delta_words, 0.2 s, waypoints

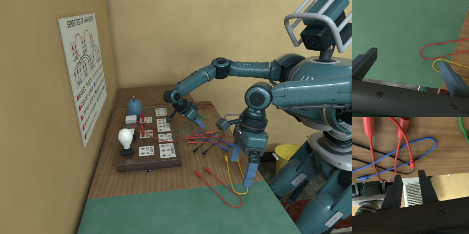R 88 525 1163, 58 77 26, -40 0 92, 28. L 154 421 631, -18 98 -1, -7 -1 100, 110. Base. Camera 595, -2 38 92, 100 5 0

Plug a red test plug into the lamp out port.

R right 1 L right 0 B500500500
